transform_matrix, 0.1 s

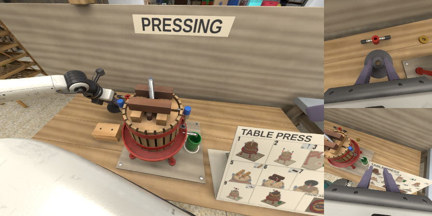R 351 -176 400, 45 21 -87, 42 -91 0, 38. L 448 449 93, 48 10 -87, 20 -98 -1, 41. Base. Camera 144 32 529, 63 27 -73, 39 -92 0
right matrix: 0.786 0.421 0.452 0.351 0.368 -0.907 0.206 -0.176 0.497 0.005 -0.868 0.400; gripper: 0.038
left matrix: 0.855 0.196 0.480 0.448 0.166 -0.981 0.104 0.449 0.491 -0.009 -0.871 0.093; gripper: 0.041
base: 0.000 0.000 0.000

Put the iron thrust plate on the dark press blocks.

right matrix: 0.786 0.422 0.453 0.350 0.368 -0.907 0.207 -0.176 0.498 0.004 -0.867 0.400
left matrix: 0.860 0.127 0.494 0.465 0.106 -0.992 0.069 0.418 0.499 -0.007 -0.867 0.138; gripper: 0.031
